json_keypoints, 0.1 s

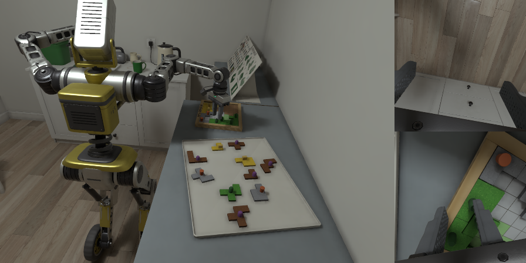R 213 -491 82, 0 0 -100, 78 62 0, 34. L 469 254 195, 0 0 -100, 0 100 0, 110. Base. Camera -833 -462 644, 84 5 -54, 9 -99 4
{"right": {"points": [212.6, -491.5, 201.7, 191.8, -507.8, 81.6, 233.9, -474.3, 81.8]}, "left": {"points": [469.1, 253.9, 314.6, 469.2, 318.8, 194.5, 469.3, 188.8, 194.6]}, "base": [0.0, 0.0, 0.000]}

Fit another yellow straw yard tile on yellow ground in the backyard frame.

{"right": {"points": [153.3, -497.9, 198.8, 129.8, -512.0, 78.9, 176.4, -485.0, 78.7]}, "left": {"points": [469.1, 253.8, 314.6, 469.2, 318.7, 194.6, 469.2, 188.7, 194.6]}, "base": [-0.1, 0.0, 0.000]}
